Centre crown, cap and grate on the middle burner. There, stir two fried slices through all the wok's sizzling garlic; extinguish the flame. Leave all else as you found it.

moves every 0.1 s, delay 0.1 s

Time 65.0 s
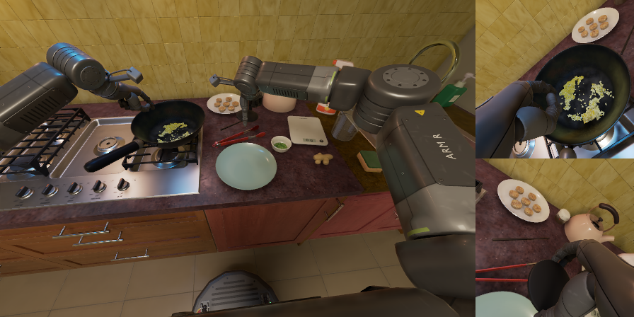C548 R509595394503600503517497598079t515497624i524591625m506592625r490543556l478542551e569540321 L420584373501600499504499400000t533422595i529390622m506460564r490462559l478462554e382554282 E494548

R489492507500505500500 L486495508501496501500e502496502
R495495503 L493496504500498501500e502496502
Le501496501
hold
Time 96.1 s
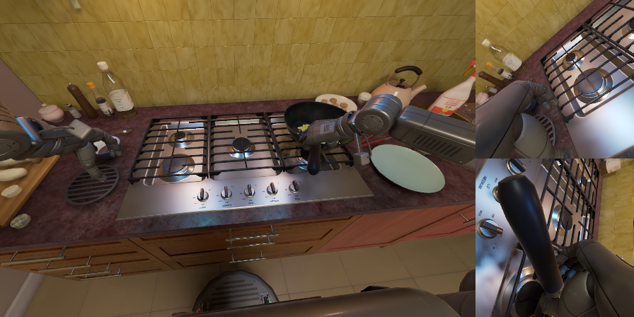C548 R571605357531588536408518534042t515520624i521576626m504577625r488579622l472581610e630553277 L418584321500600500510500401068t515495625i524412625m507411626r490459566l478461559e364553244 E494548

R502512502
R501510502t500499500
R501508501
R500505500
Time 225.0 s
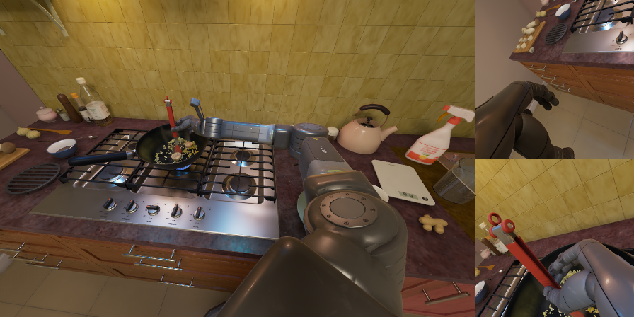C542 R437596404407538501504505600006t515535624i523556625m507556624r490543556l478542551e553574351 L380587246500600500572500430068t515495625i524412625m507411626r490459566l478461559e389553151 E454542

R536498501 L509503515500495500500i500505500m500505500
R532499509 L514506525500493500500t499496500i500504500m500505500
R526499517t502515495m499495498 L517508534500491500500t500497500m500502499
R516498524 L519510540500489500500t500486499i499507500m499507499r500500498l501500499
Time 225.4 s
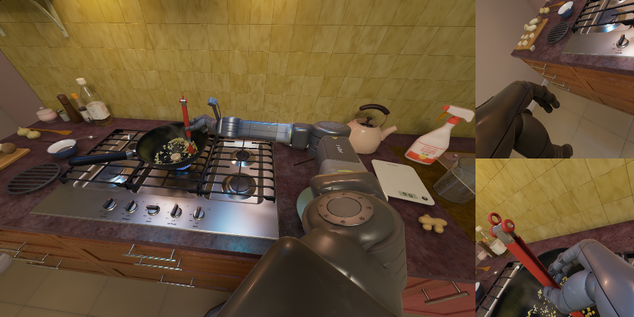C542 R451595407407537501503505600006t515535624i523556625m507556624r490543556l478542551e565571349 L384589254500600500577500436057t515490625i524418625m507418626r490459566l478461559e384554160 E454542

R506498528e491489506 L521511543500488501500t500499500i500501500m500501500r500500501l501500500
R496498526 L522512544500488501500t500502500i500499500e489501570
R491497522 L522512543500488500500
R489497518 L522511542500488500500t500502500
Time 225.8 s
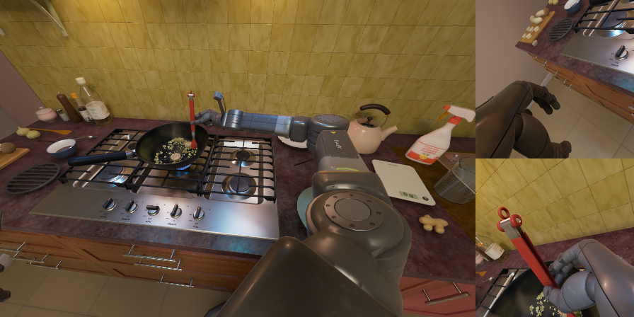C542 R453595417407537501503505600006t516535624i523557625m506556624r490543556l478542551e563567350 L393594272500600500587500451052t515487624i524420625m506419625r490459566l479461559e377555187 E454542

R489498515 L523511542500488500500e508498566
R488497511 L523511541500489500500e512485561
R488497508 L522511541501489500500e517476556
R488498505 L520513538501490500500e520483551
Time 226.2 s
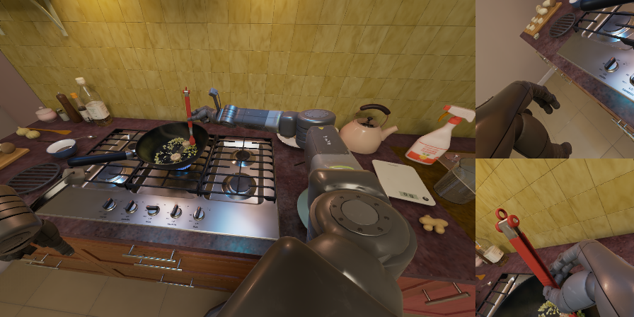C542 R448595424407537501503505600006t516535624i523557625m506556624r490543556l478542551e555565352 L403599291500600499594500467054t515488624i524419625m507419625r490459566l479461559e380553215 E454542

R488498504t500515495i499490496 L519514536501492500500e522496547
R490500500 L518517534500493500500e521507541
R493497496e494501501 L518516533500494500500e523511539
R496500491e500508499 L518517532501494500500e525512536
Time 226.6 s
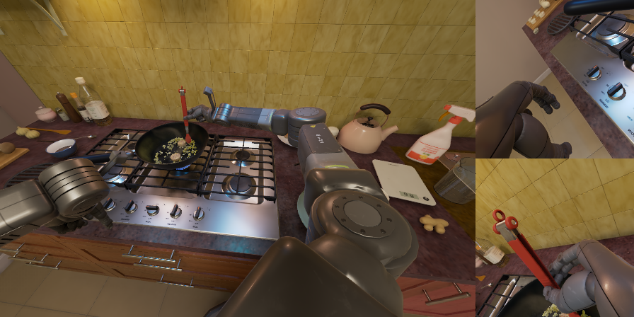C542 R443595425407537501503505600006t516535624i524556625m506556624r490543556l478542551e549564353 L411606307500600499598500479054t515488624i524419625m507419625r490459566l479461559e389550235 E454542

R497500487 L518517532501494500500
R498501483 L518517532501494500500
R497498480 L517516532501494500500
R497499478 L516516530501495500500
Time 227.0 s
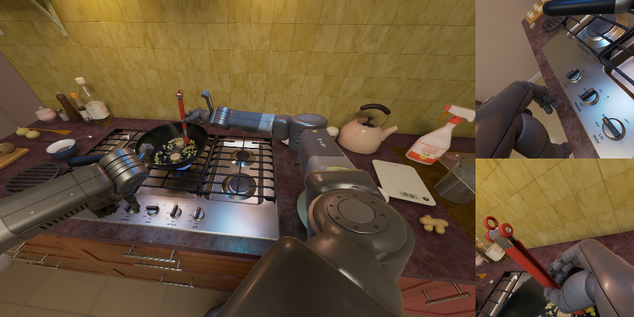C542 R442596420407537501503505600006t514535624i524555625m506557624r490543556l478542551e550568352 L418614322500600500599500488054t515488624i524419625m507419625r490459566l479461559e400555250 E454542

R497499477 L514514527501496500500
R497499479 L511510521501496500500
R497498483t504516495i498494498m499493497 L508507514
R498498489 L504503506500499500500
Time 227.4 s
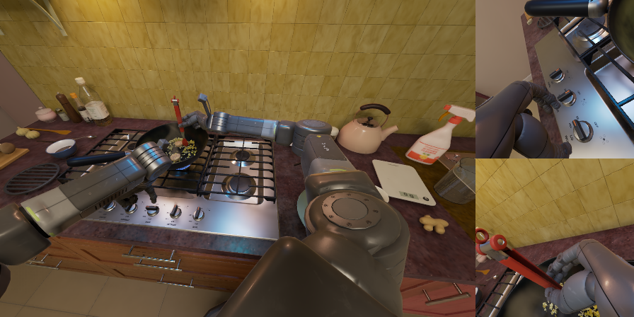C542 R441596412407537501504505600006t513535624i524554624m506558624r490543556l478542551e554572351 L424620333500600500600500494054t515488624i524419625m507419625r490459566l479461559e412561260 E454542

L501500500
hold
hold
hold
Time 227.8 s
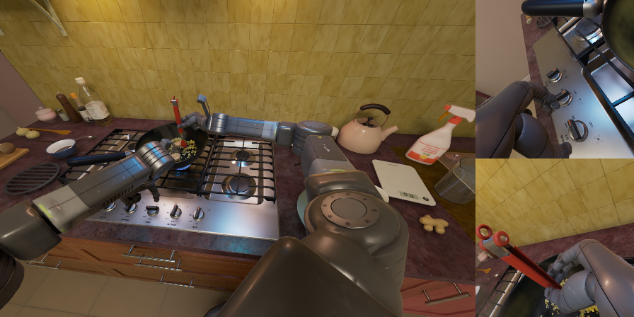C542 R440596410407537501503505600007t513535624i523555625m506558624r490543556l478542551e554572351 L424621334500600499600500495054t515488624i524419625m507419625r490459566l479461559e415561262 E454542

hold
L500498498
hold
hold
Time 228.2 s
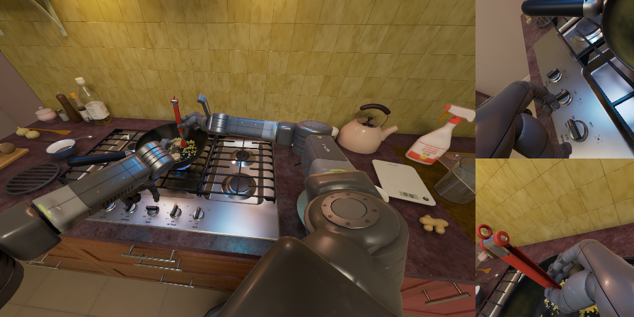C542 R440596410407537501503505600007t513535624i523555625m506558624r490543556l478542551e554572351 L424620334500600500600500495054t515488624i524419625m507419625r490459566l479461559e415561261 E454542

L500499498
hold
Rt505515495i499493497m500492497
hold
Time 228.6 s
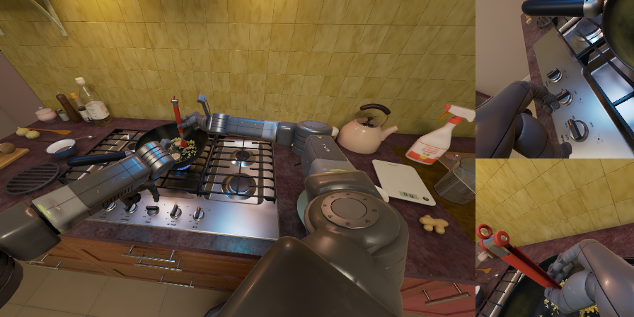C542 R440596410407537501503505600007t513535624i523555625m506558624r490543556l478542551e554572351 L424620334500600500600500495054t515488624i524419625m507419625r490459566l479461559e415561261 E454542

hold
hold
hold
hold
